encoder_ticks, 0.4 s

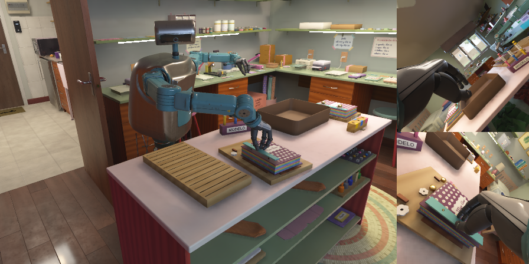R joints 104 56 -98 71 119 -56 -45, 614 -341 898, -1 2 -100, 63 77 1, 8, tips 15 35 123, 21 57 125, 4 60 125. L joints 93 110 -85 84 -7 74 90, 387 515 1038, 45 -50 -74, -49 56 -67, 14, tips 15 -32 124, 21 -61 126, 4 -61 125. Torso joints 217. Base. Camera 735 -1372 1385, -32 87 -38, 94 34 -3
3232,2688,935,2855,3407,1407,1533,8,15,35,123,21,57,125,4,60,125,3106,3296,1079,3004,1967,2886,3067,14,15,-32,124,21,-61,126,4,-61,125,217,0,0,2048

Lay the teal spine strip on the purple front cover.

3227,2688,936,2854,3407,1411,1531,6,15,36,122,21,57,124,4,59,124,3106,3296,1079,3004,1967,2885,3067,14,15,-32,124,21,-62,125,4,-61,125,217,0,0,2048
